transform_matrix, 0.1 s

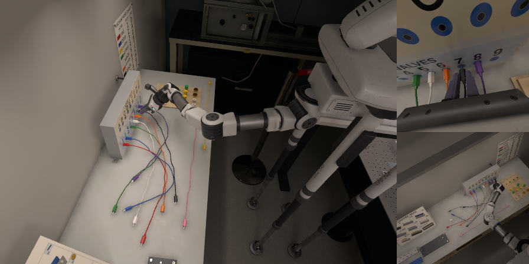R 962 -204 871, 71 1 -71, 0 -100 -1, 15. Base. Camera 646 717 1760, 0 -67 -74, -99 -9 9
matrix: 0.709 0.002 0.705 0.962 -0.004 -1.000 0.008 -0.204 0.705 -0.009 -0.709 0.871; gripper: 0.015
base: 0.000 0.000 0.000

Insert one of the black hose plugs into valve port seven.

matrix: 0.706 0.002 0.708 0.974 -0.004 -1.000 0.007 -0.204 0.708 -0.008 -0.706 0.871; gripper: 0.000
